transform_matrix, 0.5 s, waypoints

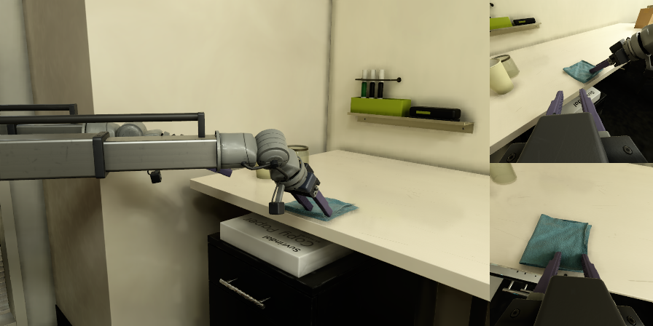R 861 -556 758, 72 10 -68, 14 -99 0, 40. L 757 -352 828, 75 -53 -39, -57 -82 0, 32. Camera 149 -1140 1068, 63 74 -22, 76 -65 0
right matrix: 0.675 0.141 0.724 0.861 0.097 -0.990 0.101 -0.556 0.731 0.002 -0.682 0.758; gripper: 0.040
left matrix: 0.320 -0.573 0.754 0.757 -0.221 -0.819 -0.529 -0.352 0.921 0.003 -0.388 0.828; gripper: 0.032

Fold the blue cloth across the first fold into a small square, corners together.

right matrix: 0.641 0.141 0.754 0.860 0.093 -0.990 0.106 -0.556 0.762 0.002 -0.648 0.766
left matrix: 0.303 -0.573 0.761 0.741 -0.215 -0.819 -0.532 -0.329 0.928 -0.002 -0.372 0.832
